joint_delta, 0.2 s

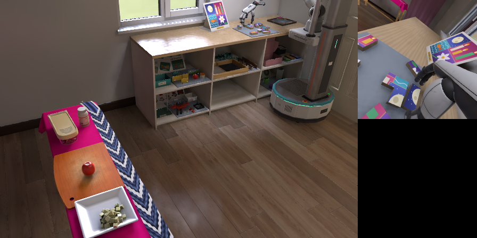R joints -16 46 76 28 61 -111, 680 311 51, 0 0 -100, 11 99 0, 90, tips 21 11 177, 34 122 178, 9 122 178, -14 57 94, -30 56 85. Torso joints 486. Base. Camera -2009 2561 1005, 74 -39 -54, -46 -89 1

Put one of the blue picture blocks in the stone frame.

R500510502511489491499t500500500i500500500m500500500r500500500l500500499 B500500500
